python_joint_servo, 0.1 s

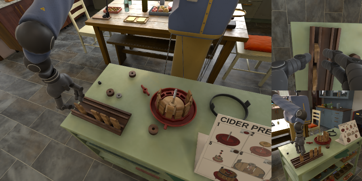R joints 111 28 -136 62 -69 34 -59, 960 -417 138, -6 0 -100, -100 -2 6, 26, tips 0 -25 176, 15 24 178, -15 23 178. Torso joints 669. Camera 1145 64 652, -55 -34 -77, -43 90 -9
arm.servo_j([1.941, 0.493, -2.375, 1.088, -1.209, 0.590, -1.033])
arm.gripper.move(0.026)
arm.move_thumb(0.000, -0.025, 0.176)
arm.move_index(0.015, 0.024, 0.178)
arm.move_middle(-0.015, 0.023, 0.178)
torso.move(0.669)

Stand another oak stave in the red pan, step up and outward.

arm.servo_j([1.923, 0.500, -2.361, 1.091, -1.204, 0.572, -1.029])
arm.gripper.move(0.016)
arm.move_thumb(0.000, -0.019, 0.176)
arm.move_index(0.015, 0.019, 0.178)
arm.move_middle(-0.015, 0.018, 0.178)
